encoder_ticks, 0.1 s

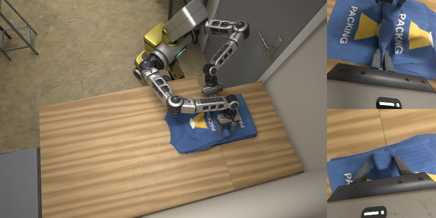R joints 105 21 -101 71 -104 91 83, 606 -177 79, 36 -33 -87, -58 -81 6, 69. L joints 116 11 -104 109 -109 62 72, 449 -82 83, 57 -30 -76, -55 -83 -8, 8. Torso joints 231. Base. Camera 537 -679 1223, -23 30 -93, 75 66 3
3245,2289,904,2857,861,3078,2997,69,3366,2177,869,3285,808,2749,2868,8,231,0,0,2048

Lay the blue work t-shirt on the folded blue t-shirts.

3240,2292,901,2862,857,3073,3001,69,3367,2176,869,3285,807,2750,2869,4,231,0,0,2048
